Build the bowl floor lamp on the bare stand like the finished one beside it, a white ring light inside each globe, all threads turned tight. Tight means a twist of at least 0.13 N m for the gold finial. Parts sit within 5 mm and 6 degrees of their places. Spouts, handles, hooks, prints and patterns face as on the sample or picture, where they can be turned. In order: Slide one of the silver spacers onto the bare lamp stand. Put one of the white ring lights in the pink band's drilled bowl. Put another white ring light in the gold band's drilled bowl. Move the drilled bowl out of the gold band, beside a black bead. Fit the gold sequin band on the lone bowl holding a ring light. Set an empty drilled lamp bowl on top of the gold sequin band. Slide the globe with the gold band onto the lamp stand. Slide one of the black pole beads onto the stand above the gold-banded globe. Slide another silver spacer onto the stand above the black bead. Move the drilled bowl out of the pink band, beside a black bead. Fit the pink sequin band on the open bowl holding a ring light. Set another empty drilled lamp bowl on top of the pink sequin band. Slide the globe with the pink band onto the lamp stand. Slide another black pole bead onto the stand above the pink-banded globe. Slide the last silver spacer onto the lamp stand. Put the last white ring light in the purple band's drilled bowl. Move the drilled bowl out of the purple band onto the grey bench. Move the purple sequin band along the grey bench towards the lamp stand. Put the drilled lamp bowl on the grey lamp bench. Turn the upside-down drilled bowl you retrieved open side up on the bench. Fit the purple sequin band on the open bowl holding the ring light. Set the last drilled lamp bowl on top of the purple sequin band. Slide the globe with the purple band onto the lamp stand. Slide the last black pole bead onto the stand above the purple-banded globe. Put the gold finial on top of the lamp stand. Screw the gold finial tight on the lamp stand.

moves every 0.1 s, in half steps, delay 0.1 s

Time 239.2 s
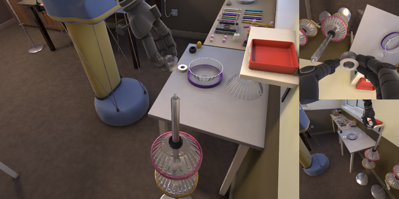C546 R503584373543590491522499598041t500466676i515528678m485531678e361522398

R499460399497508500500
R503472412497508500500
R507482430
R509498452e531492499
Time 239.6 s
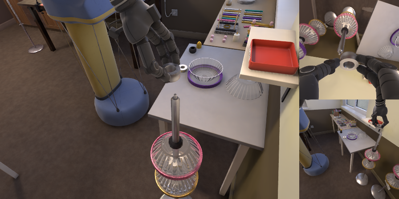C546 R503577351543590489527499596041t500466676i515528678m485531678e367519398

R510506475499502501500
R508504491
R503500500497502500500
hold
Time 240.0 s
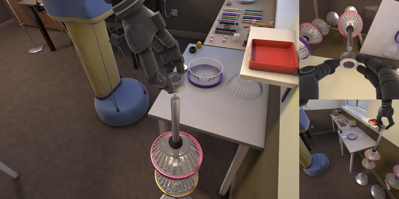C546 R505578343542590489528499596041t500466676i515528678m485531678e372517398

hold
hold
hold
R500498506
R500498506
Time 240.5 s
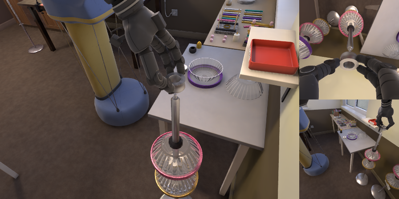C546 R505578343542590487528500596041t500466676i515528678m485531678e371518398

hold
hold
R501506504501500499500
R502520506
R501536504
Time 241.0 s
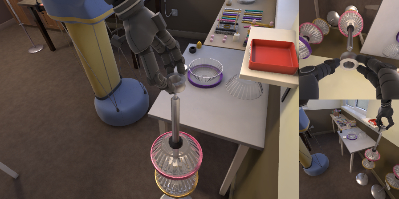C546 R505579344542590488528500596041t500466676i515528678m485531678e371518398

R500542503
R498536504
R498524504
R498518504
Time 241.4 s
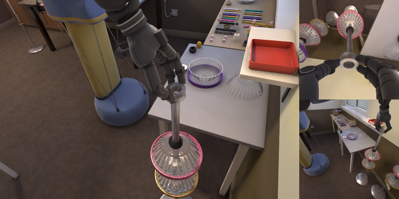C546 R506588344542590488528499596041t500466676i515528678m485531678e370522398

R498518504
R500522503
R501530504
R501546504e496520498
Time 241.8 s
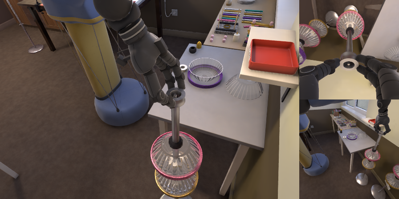C546 R505593344542590488529499596041t500466676i515528678m485531678e370524397

R498564504e500522497
R500578503e497532497
R500592503499500499500e497536497
R500598503
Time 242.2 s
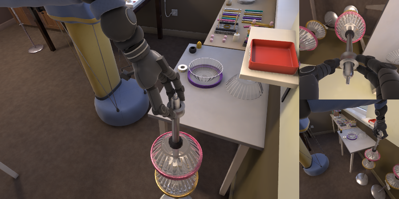C546 R506606344542590488528499596041t500466676i515528678m485531678e369528397

R500600503
R500596503
R500590503
R500570503
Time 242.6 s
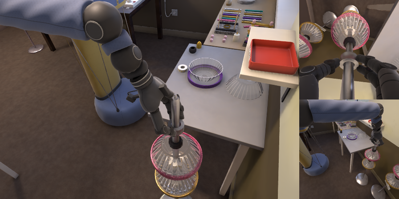C546 R505628344542590488528500596041t500466676i515528678m485531678e369536396

R500550503e511518501
R500530503
R501518504t500510498i500491497m500492498
Rt500503499i500497499m500497499
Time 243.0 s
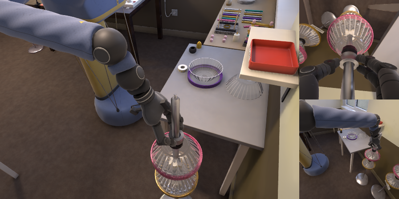C546 R505641344543590488528500596041t500466676i515528678m485531678e370540396

R500500503t500499500i500501500m500501500
Rt500498500i500502500m500502500
Rt500497500i500504500m500504500
Rt500496500i500505500m500505500
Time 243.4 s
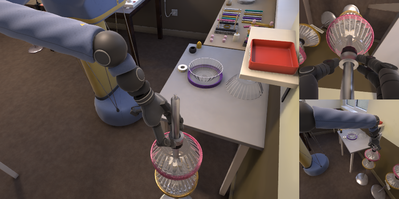C546 R505642344543590488528500596045t500464676i515529677m485533678e370541396

Rt500490500i500515500m500509500
Rt500493500i500512500
Rt500496500i500508500
hold
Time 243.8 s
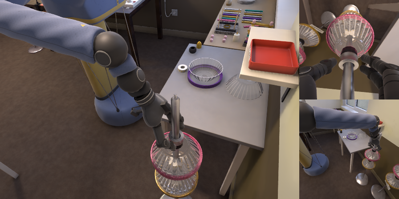C546 R506643344543590488528500596063t500456676i515541678m485541678e370541396

hold
hold
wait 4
R487492506
R472490511t500498500i500503500m500503500
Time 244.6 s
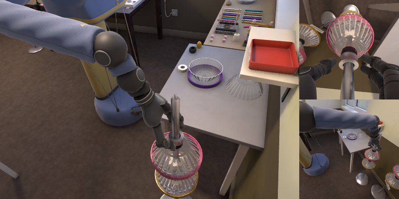C546 R505642344543590488528500596064t500456676i515542678m485542678e370541396

R454486514
R443486521
R450488522
R466492525501498501500
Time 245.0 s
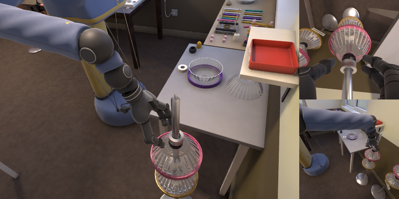C546 R495640347543589487529500596068t500454676i515544677m485544678e360541397

R476498540
R479504561501498504500
R488510586502496506500e486498502
R499514602502494506500e500498500
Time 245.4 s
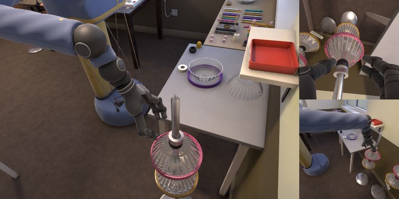C546 R491641356541590488527500596068t500454676i515545677m485544678e353541398

R507518608504494507500e514504498
R513522609502494509500e527506497
R519522609502494509500e536506495
R522522609504492510500e543504494
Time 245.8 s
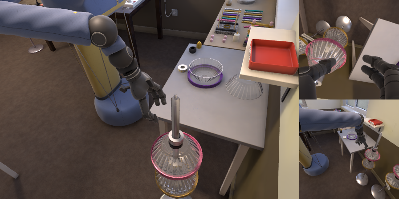C546 R492646379537592491523500597068t500454676i515545677m485544678e354541398

R523520608504492510500e554502495
R525520606504492510500e561504494
R525518606502492511500e567506494
R527518607502492511500e575504498
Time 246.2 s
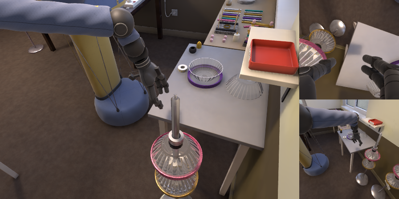C546 R497651401531595495518500598068t500454676i515545677m485544678e365541396

R530518607502492511500e582504497
R530520607502492511500e588504500
R533518607502492511500e593504503
R533518607502492511500e597504508
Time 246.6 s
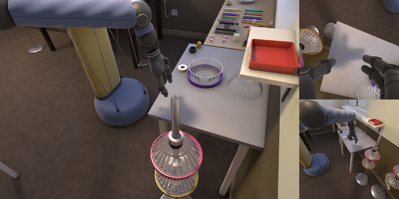C546 R503656424523597497513500599068t500454676i515545677m485544678e382542396

R533518604502492511500
R533518607502492511500
R534516606502492511500
R537516606501492510500e610506528
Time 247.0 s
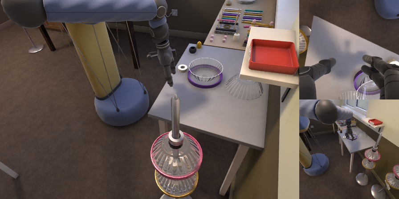C546 R510660446515599499507500600068t500454676i515545677m485545678e403543399

R539514604501492510500
R539514604501492510500
R542516605501494510500
R542518602499494508500e607518549
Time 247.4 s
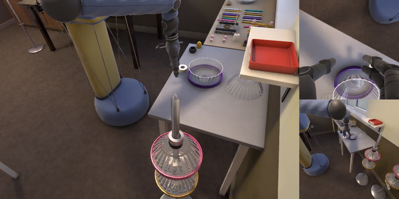C546 R518664468507600500501500600068t500454676i515545677m485545678e427544406

R543520600499494508500
R542522593500494506500e607484561
R536528577500496506500e589486555
R529528560e560508541
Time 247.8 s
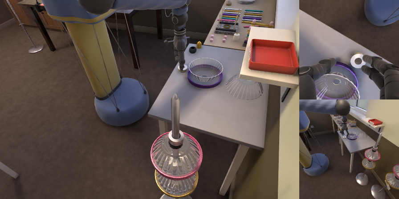C546 R527669488502600500497500600068t500454676i515545677m485545678e450546418

R513532536e531526523
R507526517500498500500
R504512507
hold
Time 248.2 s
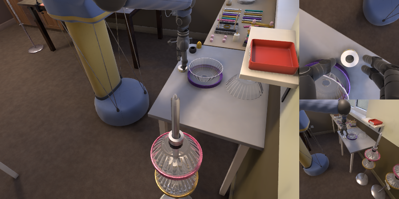C546 R530676494500600500496500600068t500454676i515545677m485545678e460547424

hold
hold
R499506501
R497518500
R496526501
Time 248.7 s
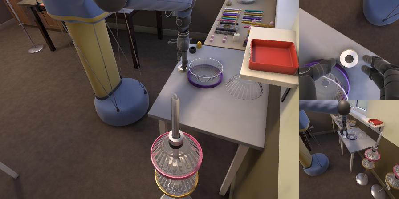C546 R530676494500600500496500600068t500454676i515545677m485545678e460548425

R499526501
R499524501
R499518501
R500508503
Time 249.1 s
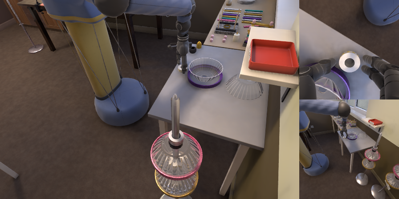C546 R530682494500600500496500600068t500454676i515545677m485545678e460552425

R500500503
hold
Rt500505500i500495500m500495500
hold
hold
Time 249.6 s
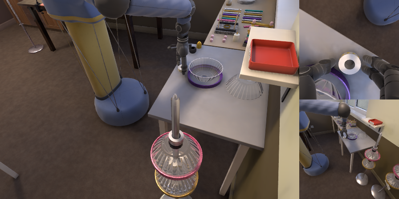C546 R530684494500600500496500600067t500454676i515544678m485544678e460553425

Rt500504500i500496500m500495500
Rt500504500i500496500m500495500
Rt500504500i500496500
Rt500504500i500496500m500495500
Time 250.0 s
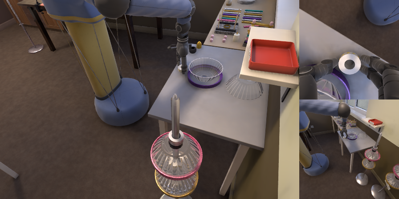C546 R530684494500600500496500600056t500460676i515539678m485538678e460553425

Rt500504500i500496500m500500501
Rt500499500i500496500
Ri500501500m500501500
Rt500503500i500499500m500496499
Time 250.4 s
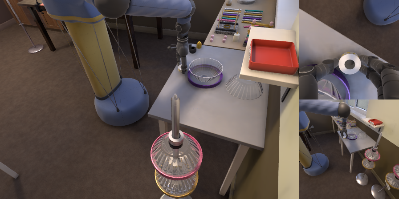C546 R530684494500600500496500600052t500462676i515535678m485537679e460553425

Rt500507499i500497500m500494499
Rt500509498i500494499m500493498
hold
Rt500508499i500494499m500492499
hold
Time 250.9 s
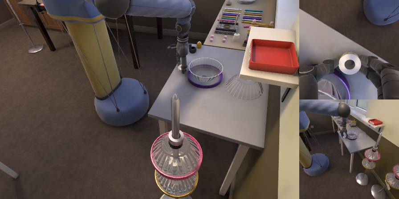C546 R530684494500600500496500600049t500463676i515535678m485536678e460553425

hold
R500486503t500508498
R500474503
R500458503
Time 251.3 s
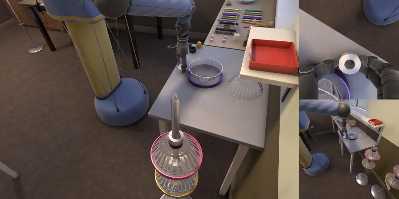C546 R530682494500600500496500600049t500463677i515534678m485535678e460553425

R497446503e493468493
R494434505e493458493
R494426508e495458494
R501430504e499448499
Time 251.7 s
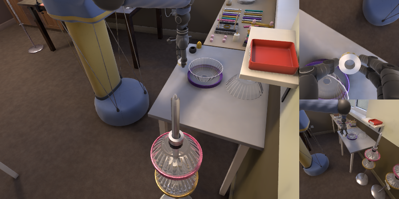C546 R529671495501600500496500600049t500463676i515534678m485536678e459546424

R514436498e507428505
R538448485e515438514
R556464472501498501500e516466515
R573482462501498501500
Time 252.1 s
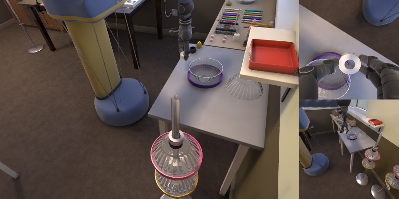C546 R534659493500600500495500600049t500464676i515534678m485536678e461533425

R587490453500498500500
R589506453
R589510453e539512532
R582514457499498499500e540510534
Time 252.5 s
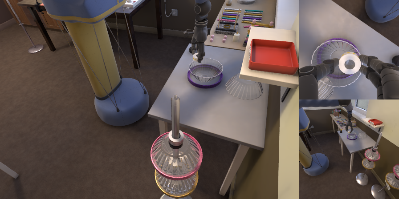C546 R553659482499600501494499600049t500463676i515534678m485536678e466532429

R570512462
R550510475
R529506485
R513500494
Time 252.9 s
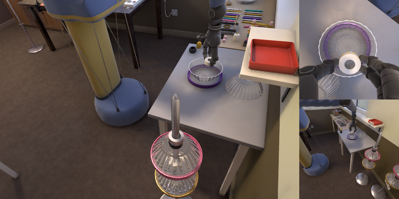C546 R566661475499600501494499600049t500463676i515534678m485536678e473534436

R503498500
hold
R498498504499500499500
hold
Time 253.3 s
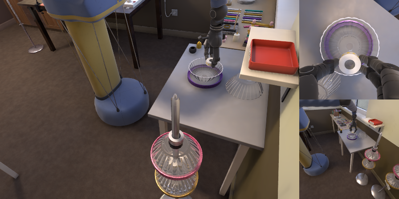C546 R567662474500600500494500600049t500463676i515534678m485536678e474534436

R497498503
R490504501499500499500
R482514500
R470528500499500496500
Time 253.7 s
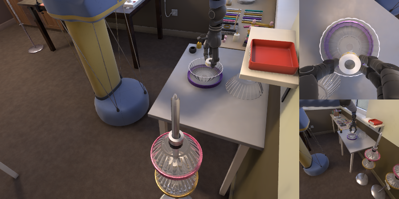C546 R566663474501600500493500600049t500463676i515534678m485536678e473534436

R463542501499500493500
R469558501
R483564502
R496558504
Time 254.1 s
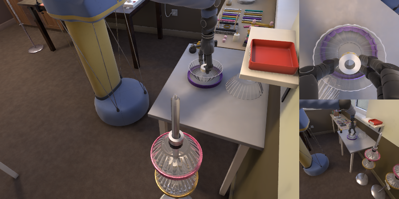C546 R560673474504600499493501600049t500463676i515534678m485536678e468540431

R500542503499500499500
R500528503
R499516501t500506499i500496499m500495499
R499508501t500502500i500499500m500498500
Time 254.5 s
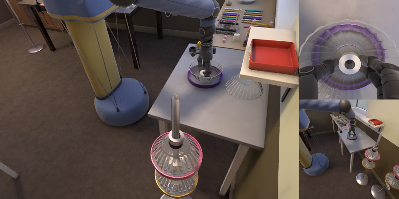C546 R560682474504600499494501600049t500463676i515534678m485536678e469547432

Rt500499500i500501500m500501500
Rt500498500i500502500m500502500
Rt500497500i500504500m500504500
Rt500496500i500504500m500504500
Rt500497500
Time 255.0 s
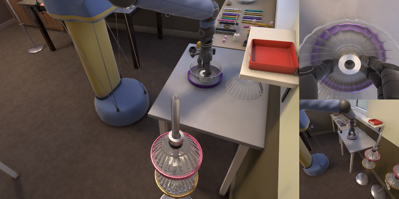C546 R560683474504600499494501600054t500461677i515536678m485538679e469548432

Ri500504500
hold
hold
hold
Ri500502501
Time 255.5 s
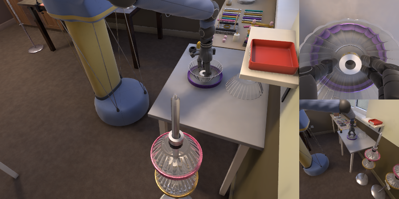C546 R560683474504600499493501600059t500458677i515540678m485540679e469548432

R500490503
R500480503
R499464501m500501500
R497446503i500499500
R498440504t500508500i500491500m500491500
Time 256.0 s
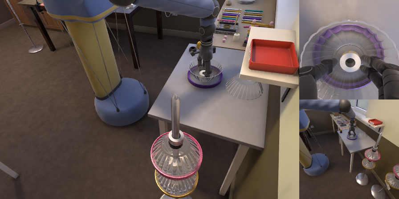C546 R560680474505600499494501600060t500458677i515542679m485540679e469546431

R500448506499500501500t500512500i500487500m500487500
R498458507496500501500t500512500i500487500m500487500
R499456514493500501500t500504500i500496500m500497500
R498448525486500502500t500504499i500496499m500496499
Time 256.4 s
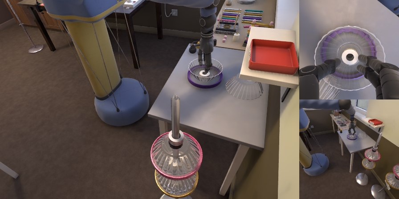C546 R560669474505600498493503600040t500468677i515531679m485530679e468540431

R495442539477500501500t500503500i500496500m500496500
R495446558472498501500t500502499i500497499m500497499e558440563
R494458569470498502500t500504499i500496499m500496499e576418593
R494478578470500502500t500501500i500499500m500499500e588418617
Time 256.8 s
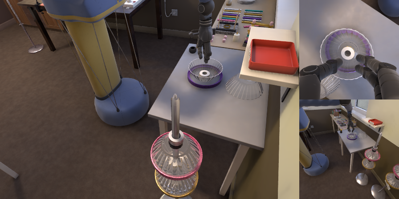C546 R559659481505599484493517598032t500472676i515526678m485526678e475530438

R495498576470500502500t500503500i500498500m500498500e587454620
R494522569474500501500t500501501e579490614
R498536552479500500500t500501500e566496605
R499536535484498500500t500504499i500496499m500496499e550504584
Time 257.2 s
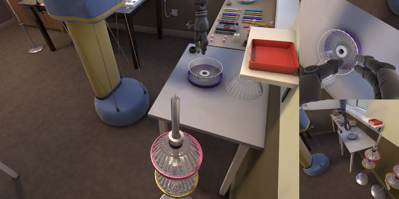C546 R558658496504593464492536593027t500475676i515524678m485524678e492518462

R500526521490498501500t500501500i500499500m500499500e530516549
R498516510t500503499i500498499m500498499e514516522
Rt500498501i500501501m500501501e506508510
hold
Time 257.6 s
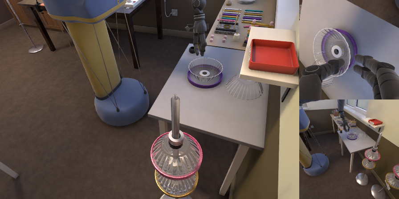C546 R558665501504590456491544590023t500477676i515522677m485522677e499519474

Rt500498501
hold
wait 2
R500498500
hold
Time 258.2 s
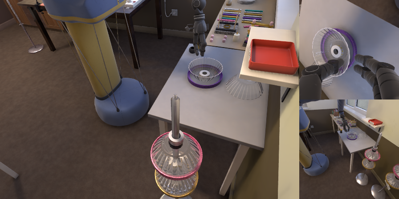C546 R558665501504590457491544590026t500475677i515523678m485523678e500519475

R499498501
hold
hold
R500510497
R499522490
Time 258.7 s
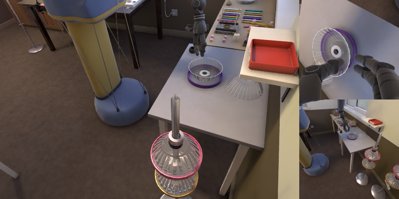C546 R558665500504590457491543590026t500475677i515523678m485523678e499519474

R498532486
R500534484
R499528487499500499500
R501520492
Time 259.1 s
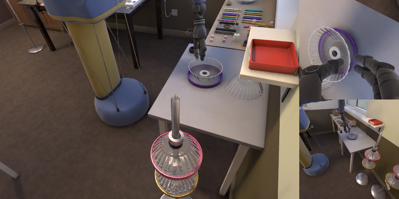C546 R558671497504590457491543590026t500475677i515523678m485523678e500524473

R499510499
hold
hold
Rt500504500i500495500m500495500
